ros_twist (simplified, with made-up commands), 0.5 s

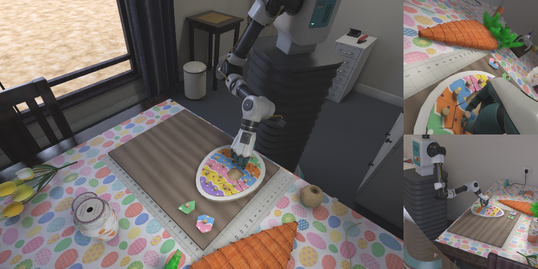R 359 -390 50, 1 1 -100, 77 -64 0, 3, tips 15 33 125, 16 58 126, 7 44 69, -10 41 62, -21 40 56. Base. Camera 863 -705 723, -71 21 -67, 27 96 0

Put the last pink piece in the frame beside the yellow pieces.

twist: {linear: {x: 0.000, y: 0.000, z: -0.001}, angular: {x: 0.00, y: 0.00, z: 0.00}}
gripper: {position: 0.012}
thumb: {thumb_x: 0.000, thumb_y: -0.010, thumb_z: -0.002}
index: {index_x: -0.002, index_y: 0.015, index_z: -0.001}
middle: {middle_x: 0.000, middle_y: 0.000, middle_z: 0.005}
ring: {ring_x: 0.000, ring_y: -0.001, ring_z: 0.005}
little: {little_x: -0.001, little_y: -0.001, little_z: 0.005}
cmd_vel: {linear: {x: 0.000, y: 0.000}, angular: {z: 0.000}}
